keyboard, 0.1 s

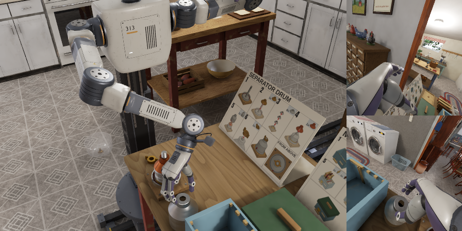R -10 779 667, 18 94 -27, -80 -2 -60, 57, tips 15 11 125, 24 82 126, 6 82 125, -10 40 66, -22 39 60. L 263 300 1124, 3 53 -85, -96 24 11, 96, tips 15 12 123, 21 -106 124, 4 -106 125, -13 -107 122, -28 -104 102. Camera 913, -3 58 82, 100 5 0

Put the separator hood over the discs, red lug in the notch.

R> f5
